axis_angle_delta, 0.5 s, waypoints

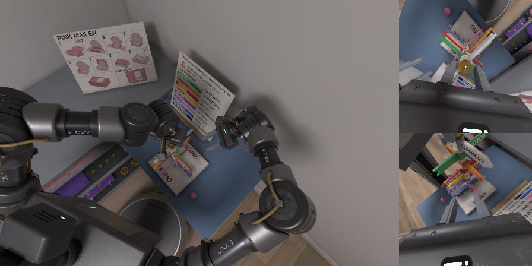R 512 -190 247, -43 56 -71, 79 61 0, 39. L 436 -76 306, 0 -1 -100, -13 99 -1, 41. Base. Camera 264 -250 961, 36 14 -92, 40 -91 2

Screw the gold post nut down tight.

right position: 0.1 0.0 0.0
left position: -0.1 0.0 0.0; rotation: 0.00 0.00 1.00 43.8
base: 0.0 0.0 0.0
